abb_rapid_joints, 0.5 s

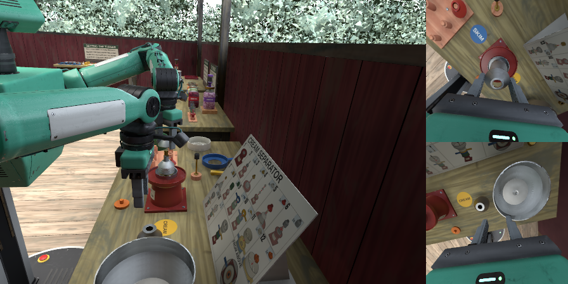R joints 126 62 -117 125 -74 86 -118, 456 -295 210, 0 -1 -100, -7 -100 1, 41. L joints 112 20 -100 105 110 -83 123, 499 9 216, -1 1 -100, 66 -75 -1, 55. Torso joints 499. Base. Camera 532 -791 537, 15 92 -37, 99 -13 6
T_ROB_R: MoveAbsJ [126.3,62.0,-116.6,124.5,-73.8,86.3,-117.8], vmax, fine, tool0;
T_ROB_R: g_MoveTo 41.0;
T_ROB_L: MoveAbsJ [112.2,20.4,-100.4,105.4,109.6,-82.9,122.9], vmax, fine, tool0;
T_ROB_L: g_MoveTo 54.9;
Set_torso [499.0];
Set_base [0.0,0.0,0.0];

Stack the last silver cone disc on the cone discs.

T_ROB_R: MoveAbsJ [126.3,61.9,-116.5,124.5,-73.7,86.4,-117.9], vmax, fine, tool0;
T_ROB_L: MoveAbsJ [112.0,19.3,-100.8,104.7,109.4,-82.1,123.2], vmax, fine, tool0;
T_ROB_L: g_MoveTo 51.9;
